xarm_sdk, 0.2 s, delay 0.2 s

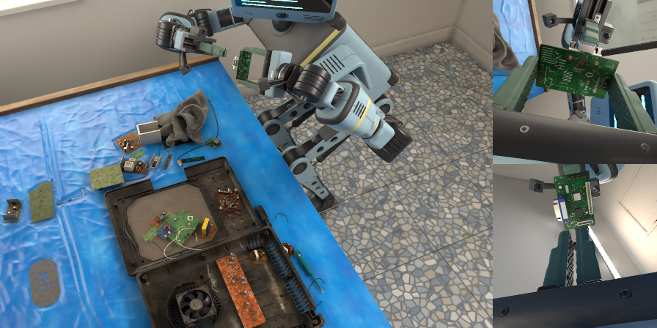R 505 237 359, -42 89 19, -80 -27 -53, 5. L 467 320 362, 41 -87 -26, -35 -41 84, 72. Camera 898 1288 1188, -27 -60 -75, -92 40 1
right.set_servo_cartesian([505.1, 236.7, 359.2, -70.6, 55.5, 41.5])
right.set_gripper_position(42)
left.set_servo_cartesian([467.1, 320.3, 362.4, 106.9, -28.5, 17.0])
left.set_gripper_position(555)

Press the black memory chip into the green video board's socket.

right.set_servo_cartesian([503.9, 237.7, 357.8, -66.8, 59.0, 45.6])
right.set_gripper_position(36)
left.set_servo_cartesian([481.6, 277.1, 366.4, 103.3, -28.7, 18.2])
left.set_gripper_position(478)
